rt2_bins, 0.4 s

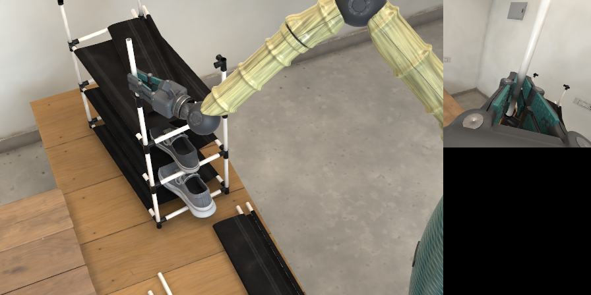R 1011 -185 693, 96 -27 2, -27 -96 1, 13. Camera 288 924 1872, 26 -61 -75, -93 -37 -2

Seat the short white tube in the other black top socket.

0 128 128 134 129 127 122 255
